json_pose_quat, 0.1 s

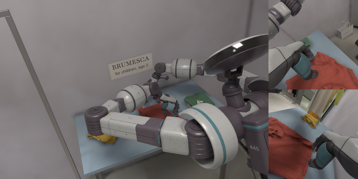R 839 38 92, 0 0 -100, 11 99 0, 45, tips 21 26 153, 30 91 154, 6 91 154. L 609 8 92, -1 1 -100, 9 100 1, 46, tips 21 -25 153, 30 -91 154, 6 -91 154. Base. Camera -385 609 1030, 80 -30 -53, -42 -90 -13
{"right": {"position": [0.839, 0.038, 0.092], "rotation": [0.001, 0.057, 0.998, -0.001], "gripper": 0.045, "thumb": [0.021, 0.026, 0.153], "index": [0.030, 0.091, 0.154], "middle": [0.006, 0.091, 0.154]}, "left": {"position": [0.609, 0.008, 0.092], "rotation": [0.004, -0.046, -0.999, -0.007], "gripper": 0.046, "thumb": [0.021, -0.025, 0.153], "index": [0.030, -0.091, 0.154], "middle": [0.006, -0.091, 0.154]}, "base": [0.000, 0.000, 0.000]}

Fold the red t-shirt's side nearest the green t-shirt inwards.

{"right": {"position": [0.834, 0.005, 0.080], "rotation": [-0.002, 0.056, 0.998, -0.003], "thumb": [0.022, 0.026, 0.153]}, "left": {"position": [0.608, -0.027, 0.081], "rotation": [0.002, -0.046, -0.999, -0.005], "thumb": [0.021, -0.024, 0.153]}}
